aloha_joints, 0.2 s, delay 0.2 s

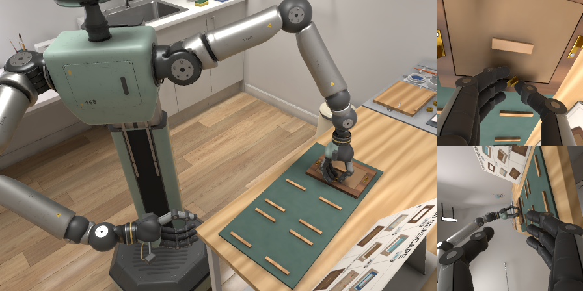R joints 76 12 -125 86 27 23 -104, 437 237 139, -17 98 -10, 0 -11 -99, 49, tips 0 -34 145, 23 33 147, 0 33 147, -23 33 147. L joints 6 115 -79 92 -10 22 -38, 187 732 40, 13 1 -99, 62 78 9, 10, tips 0 16 145, 23 -9 145, 0 -12 146, -23 -13 147. Torso joints 740. Base. Camera 1032 339 904, -78 -1 -63, 3 100 -6
[0.106, 2.016, -1.371, 1.614, -0.169, 0.392, -0.661, 0.08, 0.000, 0.016, 0.145, 0.023, -0.009, 0.145, 0.000, -0.012, 0.146, -0.023, -0.013, 0.147, 1.330, 0.204, -2.178, 1.501, 0.470, 0.405, -1.809, 0.39, 0.000, -0.034, 0.145, 0.023, 0.033, 0.147, 0.000, 0.033, 0.147, -0.023, 0.033, 0.147, 0.740, 0.000, 0.000, 0.000]

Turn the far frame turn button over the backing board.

[0.207, 2.014, -1.420, 1.659, -0.235, 0.299, -0.259, 0.06, 0.000, 0.012, 0.144, 0.023, -0.023, 0.150, 0.000, -0.014, 0.148, -0.023, -0.013, 0.146, 1.332, 0.203, -2.178, 1.501, 0.468, 0.403, -1.808, 0.39, 0.000, -0.034, 0.145, 0.023, 0.033, 0.147, 0.000, 0.033, 0.147, -0.023, 0.033, 0.147, 0.739, 0.000, 0.000, 0.000]
